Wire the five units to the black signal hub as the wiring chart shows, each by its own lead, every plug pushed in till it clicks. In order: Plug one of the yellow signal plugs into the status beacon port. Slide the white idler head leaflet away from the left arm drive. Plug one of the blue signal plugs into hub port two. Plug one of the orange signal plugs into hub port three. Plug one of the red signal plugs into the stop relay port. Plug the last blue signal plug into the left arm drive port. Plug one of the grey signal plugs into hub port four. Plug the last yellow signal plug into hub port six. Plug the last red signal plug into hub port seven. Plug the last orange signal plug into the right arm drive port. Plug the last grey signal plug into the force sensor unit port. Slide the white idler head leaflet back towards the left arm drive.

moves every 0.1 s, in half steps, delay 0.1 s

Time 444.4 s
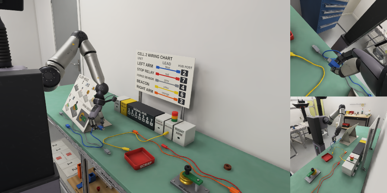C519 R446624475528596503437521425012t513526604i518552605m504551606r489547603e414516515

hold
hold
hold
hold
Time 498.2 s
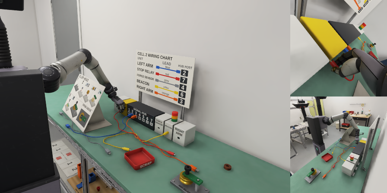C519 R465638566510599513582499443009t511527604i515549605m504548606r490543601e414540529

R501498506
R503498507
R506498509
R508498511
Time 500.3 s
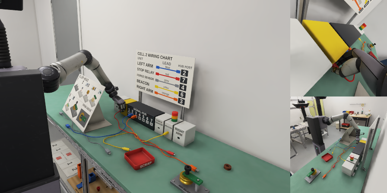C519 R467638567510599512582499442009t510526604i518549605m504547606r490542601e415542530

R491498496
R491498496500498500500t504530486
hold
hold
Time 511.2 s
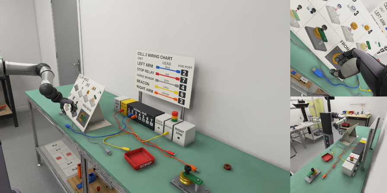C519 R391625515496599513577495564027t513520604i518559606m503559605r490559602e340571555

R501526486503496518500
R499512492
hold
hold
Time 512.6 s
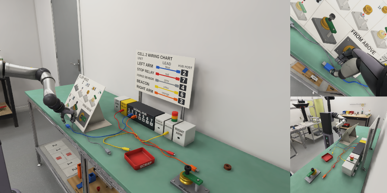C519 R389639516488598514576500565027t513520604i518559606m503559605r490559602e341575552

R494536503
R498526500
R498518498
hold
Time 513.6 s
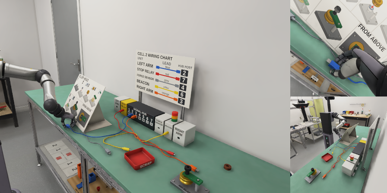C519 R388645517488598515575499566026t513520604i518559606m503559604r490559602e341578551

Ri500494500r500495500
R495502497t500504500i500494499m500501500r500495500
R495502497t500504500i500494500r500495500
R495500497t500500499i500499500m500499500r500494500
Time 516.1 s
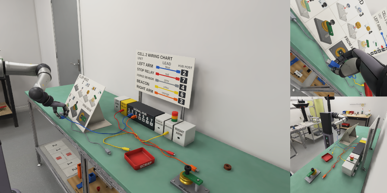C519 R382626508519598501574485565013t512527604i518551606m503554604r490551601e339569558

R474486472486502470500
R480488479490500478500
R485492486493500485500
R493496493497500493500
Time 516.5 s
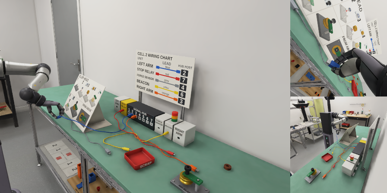C519 R379624503534594494572479566013t512527604i518551606m503554604r490551601e339569558

R495498497499500496500
hold
hold
hold
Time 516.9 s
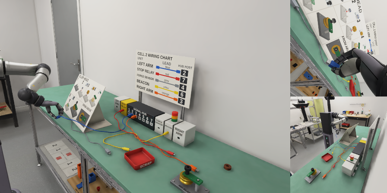C519 R379624503535593493571478566013t512527604i518551606m503554604r490551601e339569558

B498498499
B492491494
R500498500 B483481488
B474471482
B467463478
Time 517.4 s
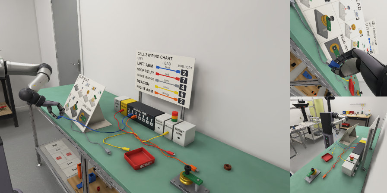C519 R386623501536593492573477565013t512527604i518551606m503554604r490551601e351569556

B462457474
B458453471
B457452470
B458454471
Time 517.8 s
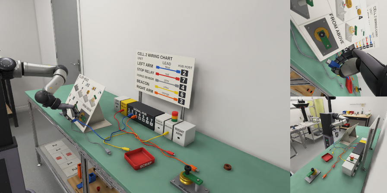C519 R413624491535593490578478559013t512527604i518551606m503554604r490551601e382569548

B462458474
B467463477
B474471482
B482480487
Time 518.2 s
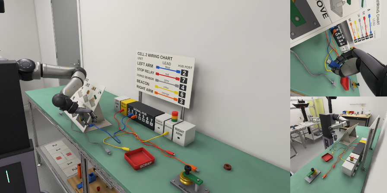C519 R437624479533593487582478553013t512527604i518551606m503554604r490551601e408569540

B491490494
hold
hold
hold
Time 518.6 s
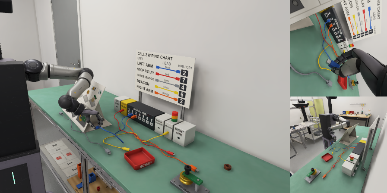C519 R442624476533593487583478551013t512527604i518551606m503554604r490551601e412569538

hold
hold
hold
hold
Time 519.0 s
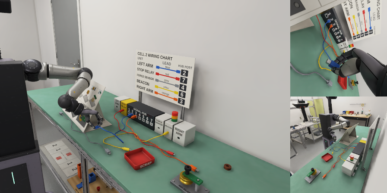C519 R441624476533593487583478551013t512527604i518551606m503554604r490551601e412569538

R508496513500500502500
R523496526503502504500
R547492546503502507500
R565490563506504511500
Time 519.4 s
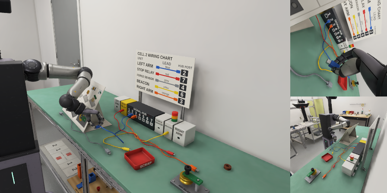C519 R444624479532594487584479551013t512527604i518551606m503554604r490551601e411567541

R580486579507504515500
R588486589507504517500
R593484592507504517500
R593486592507504515500
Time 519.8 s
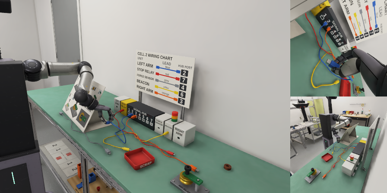C519 R456622490524597490586484548013t512527604i518551606m503554604r490551601e408560548

R593484592507504515500
R593486592507504515500
R595486592507506517500
R593486592507506517500
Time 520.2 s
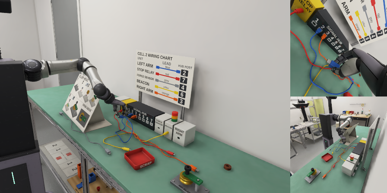C519 R475620509512599495589492545013t512527604i518551606m503554604r490551601e405556552

R588486587507506515500
R578488577507504513500
R558490558506502509500
R538492540503502506500
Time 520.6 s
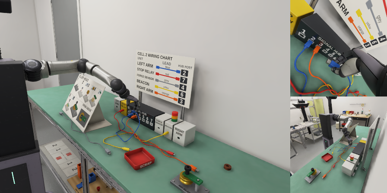C519 R490618524502600498591499542013t512527604i518551606m503554604r490551601e408559549

R518494521502502502500
hold
hold
R498498500
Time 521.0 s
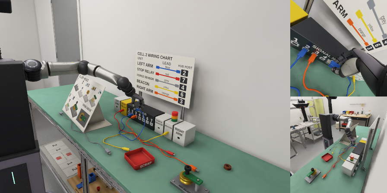C519 R494618528500600500591500541013t512527604i518551606m503554604r490551601e408560548

hold
hold
R488500510502508498500
R475500521502516498500
R460502538504528497500e463444550
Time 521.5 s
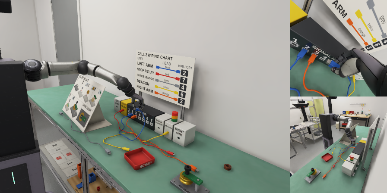C519 R493618529501600501593499537013t512527604i518551606m503554604r490551601e407558550

R448504548503538495500e452432558
R441504556505544495500
R437506557505544495500
R438508559506544497500
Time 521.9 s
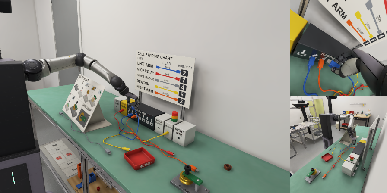C519 R484619538505600503599495514013t512527604i518551606m503554604r490551601e398546560

R438508559506544497500
R440506558507544497500
R441506556507544497500
R444506551507542497500
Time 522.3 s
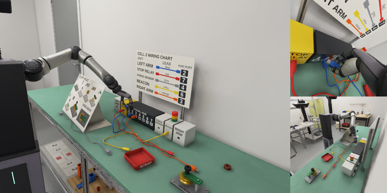C519 R475621547508600505599493489013t512527604i518551606m503554604r490551601e390540565

R448506548508538499500
R450506546507536497500
R448506548507538497500e516432444
R444506551508542499500e507456464
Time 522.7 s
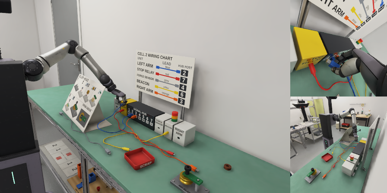C519 R466622558512599508592492463013t512527604i518551606m503554604r490551601e386527562

R439508554510544500500e492478491
R437508557510546500500e483494509
R437508557510544498500e479502518
R441508556510544500500e479506520
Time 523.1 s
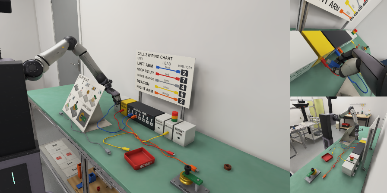C519 R455624568515598511579494439013t512527604i518551606m503554604r490551601e383525562

R444510551510542500500e485512519
R454518545510536500500
R468530535508524500500
R484542523504514499500
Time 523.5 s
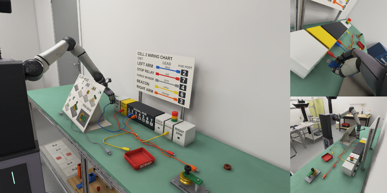C519 R447627576518598513563498422013t512527604i518551606m503554604r490551601e381527566

R496550513502506500500
R503548506
R505538503
R502526502
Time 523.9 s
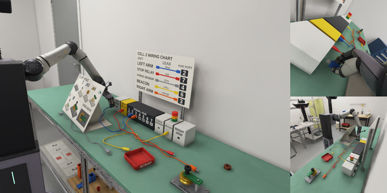C519 R447635578519597513561499421013t512527604i518551606m503554604r490551601e382533568

hold
hold
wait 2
R502498500502500500500
R504498501504500497500
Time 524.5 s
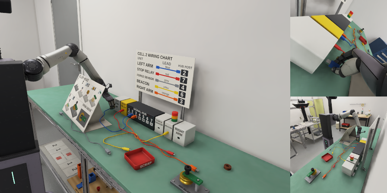C519 R447637579519597513561499421013t512527604i518551606m503554604r490551601e384536569

R507498505
R507498505
R505498505
R503498506
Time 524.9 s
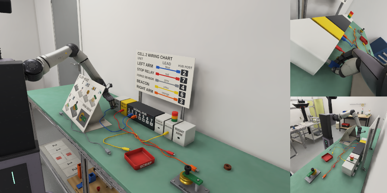C519 R449637579520597514561499421013t512527604i518551606m503554604r490551601e384537569

R503498506
R503498504
R503500504t504515495m500496499e513504493
R503500504e513504493
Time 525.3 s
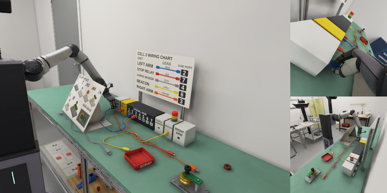C519 R450637580520597514561499421013t511528604i518551606m503554604r490551601e385537568

R505498505
hold
R505498507
R505498507
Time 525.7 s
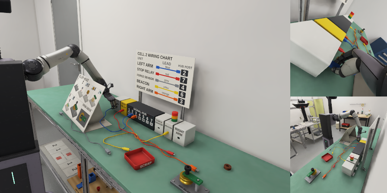C519 R450637581520597514561499421013t511527604i517551606m503554605r490551601e386537568

R498500500
hold
hold
hold
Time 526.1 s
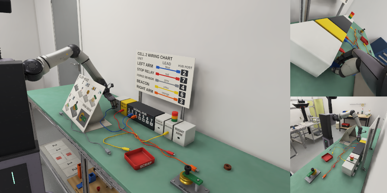C519 R451637581520597514561499421013t512527604i517551606m503554605r490551601e386537568

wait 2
Rt503516495i500488496
R498496500t503522491i499485494m500495498r500499500
R501494504t503523491i499484494m500494498
R503494507502502500500t503524490r500499500
R504496509t504523490i499483493r500499500
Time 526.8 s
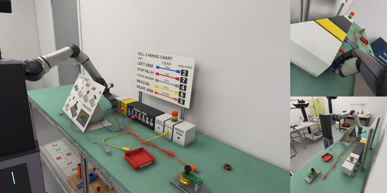C519 R451637581520597514561499421012t512528604i517551606m503554605r490551601e386537568

R504498511
R507498513
R507498515
R509498515
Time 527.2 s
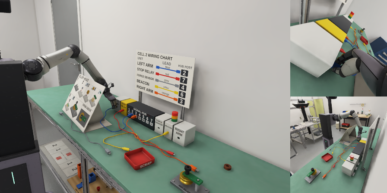C519 R451637582520597514560500420012t510529604i515552606m503554605r490551602e387538567

R509498517
R512498518
R512498518t509522491m501493497r500497499
R512498520
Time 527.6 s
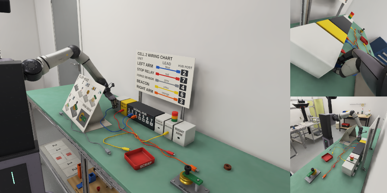C519 R452637582520597514560499420012t508529603i514552606m503554605r489552602e388539567

R514498522502498498500t507522491m501493498r501497499
R515498524
R514498522
R517496523
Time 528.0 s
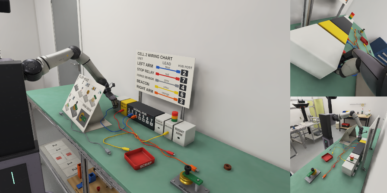C519 R453637583520597513560499420012t507529603i514552606m503554605r489552602e388540567

R519498525
R503502504500500500500
hold
hold
